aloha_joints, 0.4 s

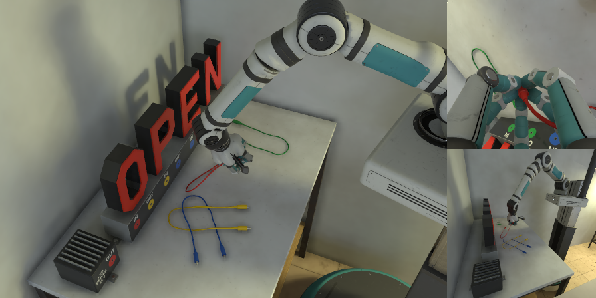R joints -30 60 87 -31 56 36, 551 159 94, -5 -53 -85, 95 24 -20, 7, tips 0 -13 142, 12 -5 143, 6 10 142, -6 9 142, -10 -4 142. Torso joints 882. Base. Camera -34 977 1117, 44 -56 -70, -78 -62 0
[-0.525, 1.054, 1.519, -0.545, 0.983, 0.626, 0.05, 0.000, -0.013, 0.142, 0.012, -0.005, 0.143, 0.006, 0.010, 0.142, -0.006, 0.009, 0.142, -0.010, -0.004, 0.142, 0.882, 0.000, 0.000, 0.000]

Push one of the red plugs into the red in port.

[-0.641, 0.906, 1.727, -0.763, 0.682, 0.580, 0.00, 0.000, -0.002, 0.135, -0.007, 0.001, 0.130, -0.002, -0.005, 0.131, 0.004, -0.005, 0.131, 0.006, 0.002, 0.131, 0.883, 0.000, 0.000, 0.000]
